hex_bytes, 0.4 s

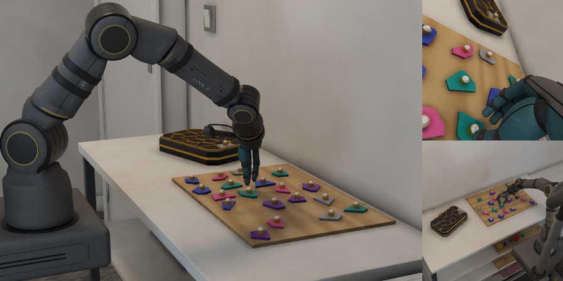R 80 463 1503, 0 100 0, 27 0 96, 18, tips 12 24 105, 18 54 106, 4 54 106. Base. Camera 513, 0 24 97, 100 1 0

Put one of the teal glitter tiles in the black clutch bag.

8087FA8E5800800800C71800800800800800800800800800800800800
